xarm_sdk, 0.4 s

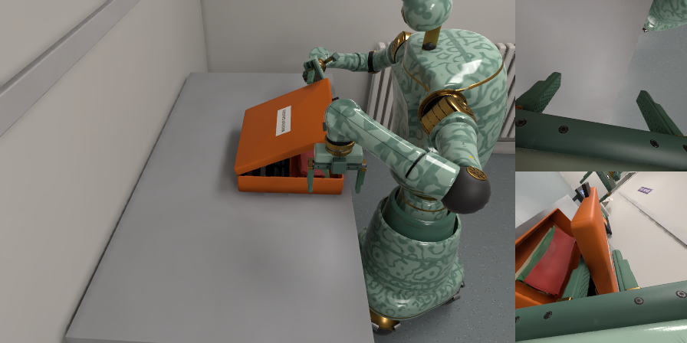R 435 -154 195, 13 99 -7, 43 0 90, 33. L 390 376 181, 0 0 -100, -100 -2 0, 109. Base. Camera 501 1170 861, 8 -78 -62, -100 -8 -2
right.set_servo_cartesian([434.6, -154.4, 194.7, 94.3, -25.0, 170.7])
right.set_gripper_position(252)
left.set_servo_cartesian([389.6, 376.4, 181.3, 179.9, 0.1, -89.0])
left.set_gripper_position(843)
base.move(0.0, 0.0, 0.0)

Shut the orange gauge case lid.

right.set_servo_cartesian([423.4, -154.4, 171.6, 93.0, -19.6, 171.3])
right.set_gripper_position(248)
left.set_servo_cartesian([389.7, 376.4, 181.2, 179.9, 0.2, -89.1])
